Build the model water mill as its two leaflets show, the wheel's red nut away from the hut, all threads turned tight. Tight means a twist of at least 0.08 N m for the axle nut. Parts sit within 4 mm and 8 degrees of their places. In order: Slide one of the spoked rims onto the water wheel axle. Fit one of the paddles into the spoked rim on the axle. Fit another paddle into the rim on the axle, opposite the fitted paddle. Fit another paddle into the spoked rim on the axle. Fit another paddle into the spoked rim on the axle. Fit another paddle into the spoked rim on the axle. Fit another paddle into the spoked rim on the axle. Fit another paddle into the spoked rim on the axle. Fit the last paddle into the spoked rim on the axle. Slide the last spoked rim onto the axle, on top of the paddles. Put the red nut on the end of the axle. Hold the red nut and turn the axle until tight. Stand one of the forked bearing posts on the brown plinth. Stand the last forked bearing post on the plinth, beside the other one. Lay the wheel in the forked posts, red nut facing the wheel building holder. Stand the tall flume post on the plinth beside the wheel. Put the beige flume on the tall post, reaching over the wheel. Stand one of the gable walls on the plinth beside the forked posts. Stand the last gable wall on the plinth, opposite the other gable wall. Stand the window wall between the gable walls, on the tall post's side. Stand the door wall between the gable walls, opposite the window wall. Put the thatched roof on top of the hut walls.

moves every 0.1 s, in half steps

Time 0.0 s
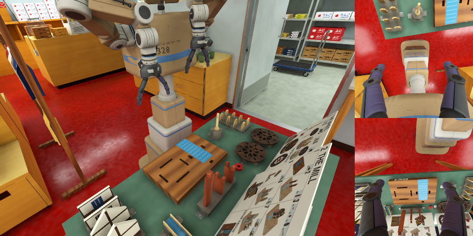C533 R472584422500600500578500562126t500426646i500574647e423495412 L524568471500600500422500438126t500575646i500426647e560485511

R501496503 L500498504
R500492504e500512491 L500492504
R500478504e500524478 L500478504e504492493
R500460504e503524472 L501460503e507480490
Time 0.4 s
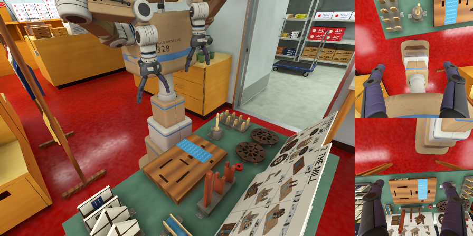C533 R472581422500600500578500562126t500426646i500574647e423497410 L524565471500600500422500438126t500575646i500426647e560484511

R501450503e506504480 L501452503e505470491
R501450503e505480491 L500450504e504468493
R500456504e504466497 L500456504e503472490
R500472504e503472499 L500474504e504486488
